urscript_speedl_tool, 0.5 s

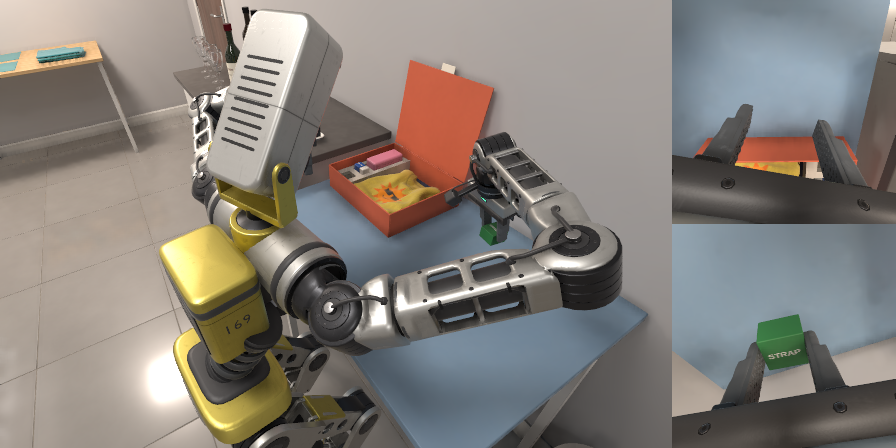R 325 530 616, 25 96 10, -36 0 93, 39. L -102 488 860, 0 100 0, -29 0 96, 60. Base. Camera 687, -3 63 78, 100 4 0

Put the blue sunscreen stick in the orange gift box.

speedl(in_tool([0.000, 0.000, 0.000, 0.00, 0.00, 0.00]), a=5) # right
rq_move(176) # right
speedl(in_tool([0.000, -0.001, -0.001, 0.00, 0.01, 0.00]), a=5) # left
rq_move(115) # left
set_base([-0.222, 0.000, 0.004])
